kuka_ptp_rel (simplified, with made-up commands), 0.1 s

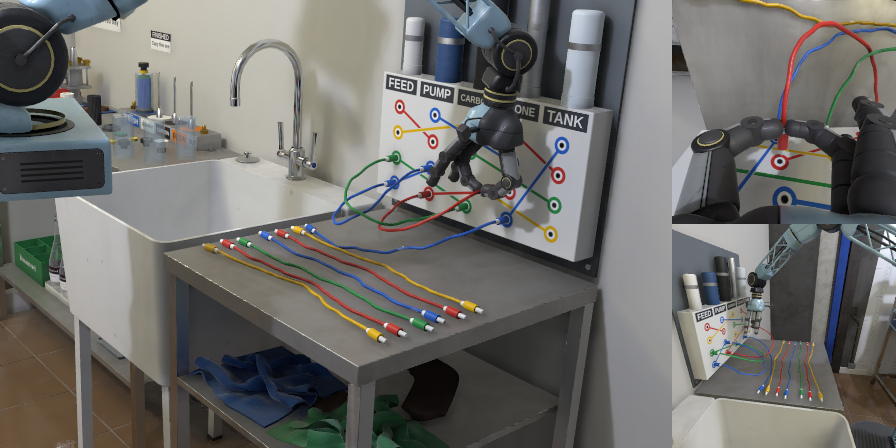R joints -4 55 -11 73 21 55 -122, 880 6 1005, -1 15 -99, -29 95 14, 0, tips 0 -13 156, 30 97 176, 0 10 159, -30 95 176. Torso joints 632. Base. Camera -33 -1335 1436, 40 87 -30, 91 -40 5

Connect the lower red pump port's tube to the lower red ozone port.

PTP_REL {A1 0.00, A2 1.05, A3 0.09, A4 -1.62, A5 -0.08, A6 0.48, A7 0.41}
GRIP(0.0)
